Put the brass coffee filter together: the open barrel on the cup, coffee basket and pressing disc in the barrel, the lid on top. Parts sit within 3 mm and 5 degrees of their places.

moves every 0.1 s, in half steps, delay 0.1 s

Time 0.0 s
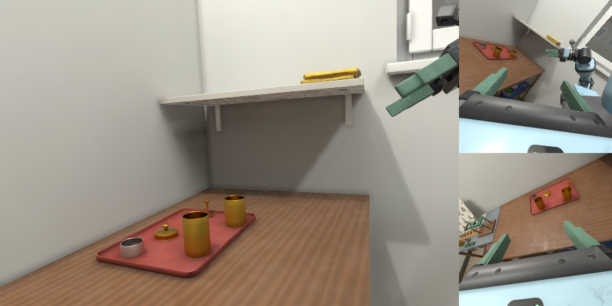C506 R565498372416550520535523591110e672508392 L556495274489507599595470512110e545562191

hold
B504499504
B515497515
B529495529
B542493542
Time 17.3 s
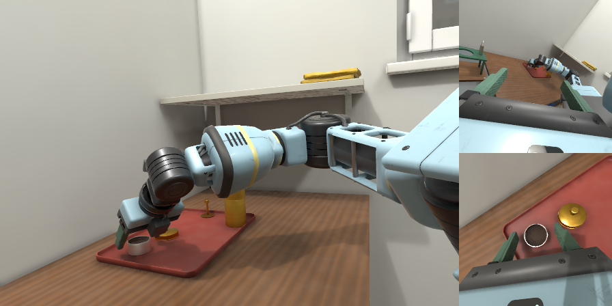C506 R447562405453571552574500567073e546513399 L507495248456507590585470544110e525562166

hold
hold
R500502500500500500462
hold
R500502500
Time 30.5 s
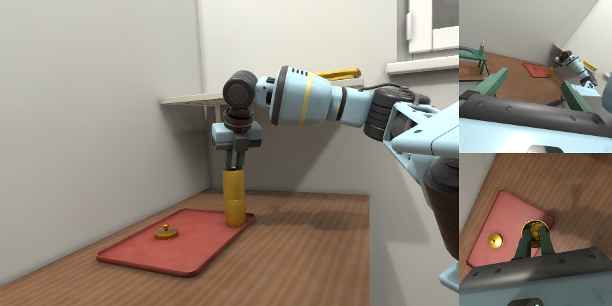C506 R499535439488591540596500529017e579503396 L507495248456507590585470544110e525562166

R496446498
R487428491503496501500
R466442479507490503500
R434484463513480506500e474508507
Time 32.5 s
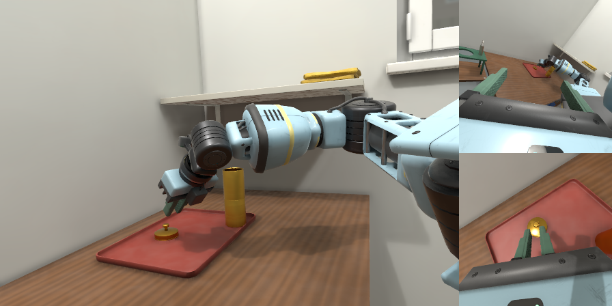C506 R463551418451571551572500569017e567507399 L507495248456507590585470544110e525562166

R477534524
R475538528
R479532523
R486520516
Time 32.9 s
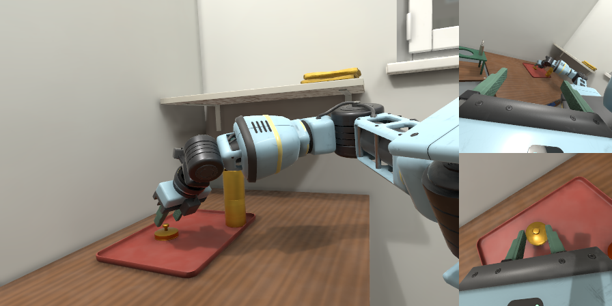C506 R458559423452571551572500569040e562509400 L507495248456507590585470544110e525562166

R494510509
R498504504
R498502501
hold
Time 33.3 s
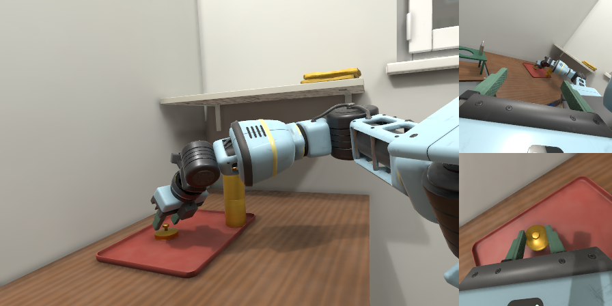C506 R457561425451571551572500569040e560510400 L507495248456507590585470544110e525562166

R500500500
hold
R500500500500500500460
R500500500
hold
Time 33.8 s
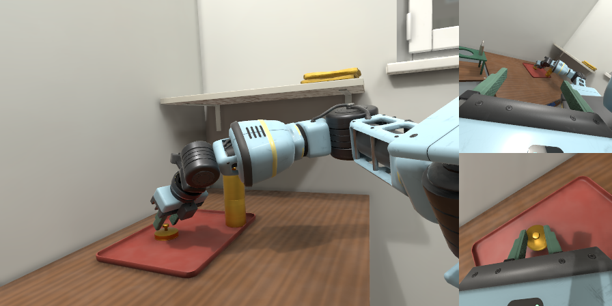C506 R457561425451571551572500569027e560510400 L507495248456507590585470544110e525562166

hold
hold
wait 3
R500496500
R503480501
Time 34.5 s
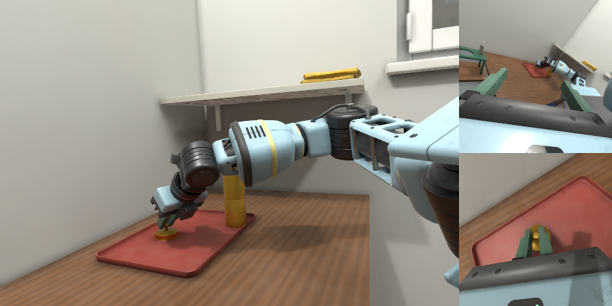C506 R457561425451571551572500569015e560510400 L507495248456507590585470544110e525562166

R506460501500502500500e512500500
R518436505500506500500e521496499
R531420511500510500500e525492498
R542410514500512500500e528486496
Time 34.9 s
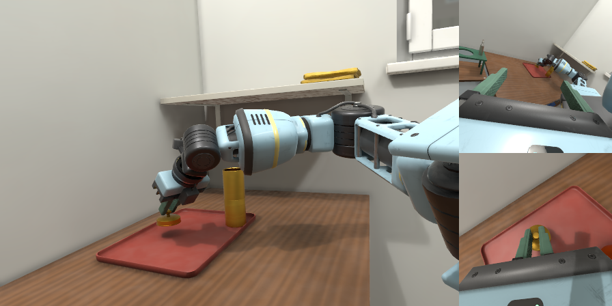C506 R459551426453571552574500567015e562509400 L507495248456507590585470544110e525562166

R548408517500514500500e530486495
R555412520500516500500e532486494
R562418523501516502500e536486494
R564432523500514500500
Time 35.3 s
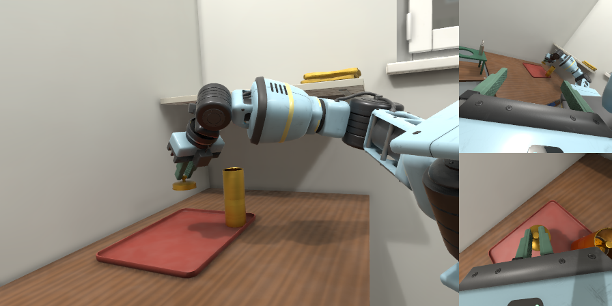C506 R471531430459571557581500559015e569506399 L507495248456507590585470544110e525562166

R563444521500512500500
R550462516500510500500
R534476512500506500500
R519490507500504500500
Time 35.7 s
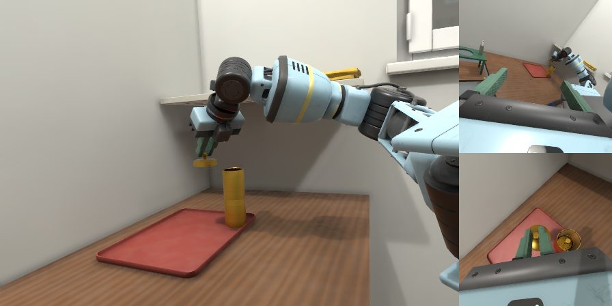C506 R483520434463571560586500552015e577503397 L507495248456507590585470544110e525562166

R508496505
hold
hold
hold
R518500505500502500500
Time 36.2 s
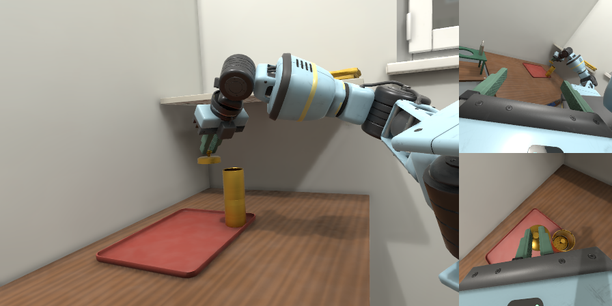C506 R484520435464571561586500551015e578502396 L507495248456507590585470544110e525562166

R538502511500506500500
R558502520500508500500e545506488
R566506522500508500500e548510486
R550518516500506500500
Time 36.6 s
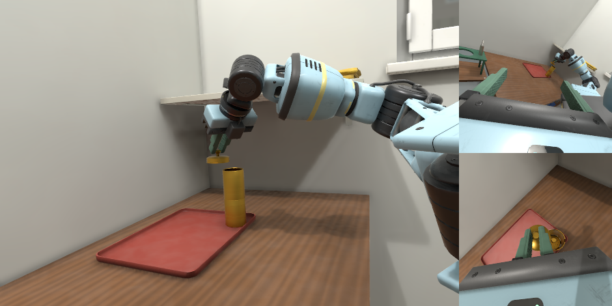C506 R492520437466571562588500548015e584503395 L507495248456507590585470544110e525562166

R525528510
R508528505499502498500
R503524501
R500520500
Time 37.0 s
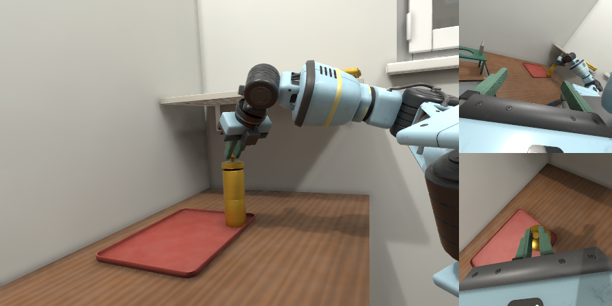C506 R499525440468571563589500545015e591504393 L507495248456507590585470544110e525562166

R500518500
R500522500
R500526500
R500520500
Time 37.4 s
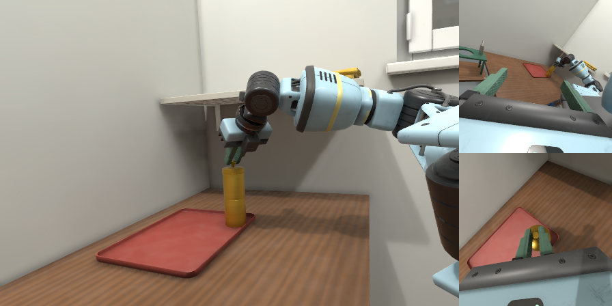C506 R499528440468571563589501545015e591505393 L507495248456507590585470544110e525562166

hold
R499506503
R499500503
hold
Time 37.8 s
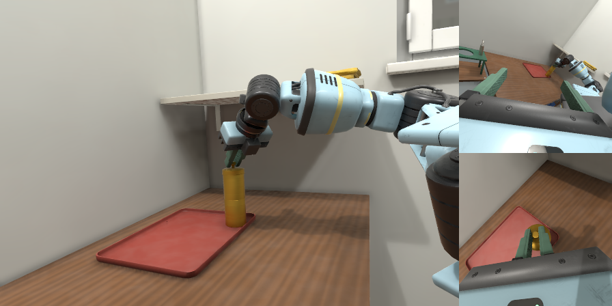C506 R499529440468571563589501545015e592505392 L507495248456507590585470544110e525562166

hold
hold
R500500500502500499517
hold
R501500502500500500500
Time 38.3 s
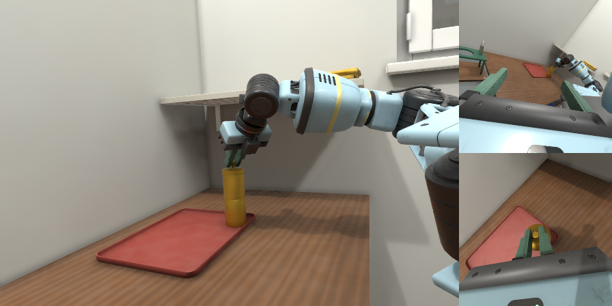C506 R499529440468571563589500545019e591505393 L507495248456507590585470544110e525562166

hold
R502490496
R504474491e500500500
R509456480
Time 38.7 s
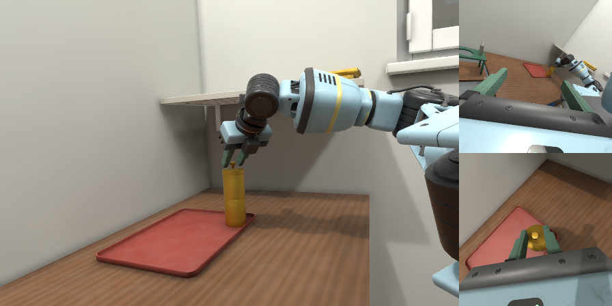C506 R499529440468571563589500545032e591505392 L507495248456507590585470544110e525562166

R516440466
R521434458
R521436458e507482493
R515448464
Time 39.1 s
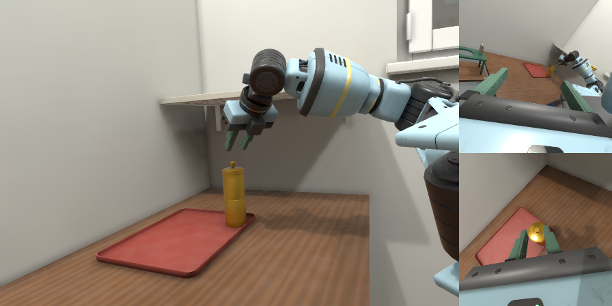C506 R502518434468571563589500545032e593502391 L507495248456507590585470544110e525562166

R511464476
R508478486
R503490493
R502498499
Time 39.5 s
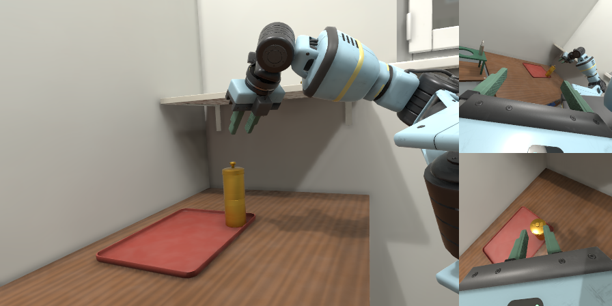C506 R505508427468571563589500545032e594499390 L507495248456507590585470544110e525562166

hold
R500500500
hold
hold
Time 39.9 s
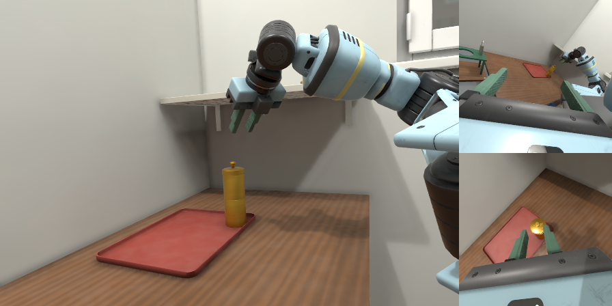C506 R505508427468571563589500545032e594499390 L507495248456507590585470544110e525562166

hold
hold
hold
hold
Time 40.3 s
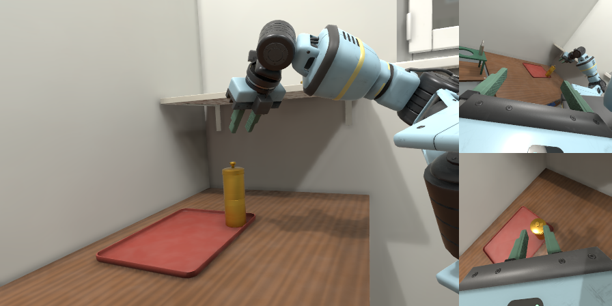C506 R505507427468571563589500545032e594499390 L507495248456507590585470544110e525562166

done
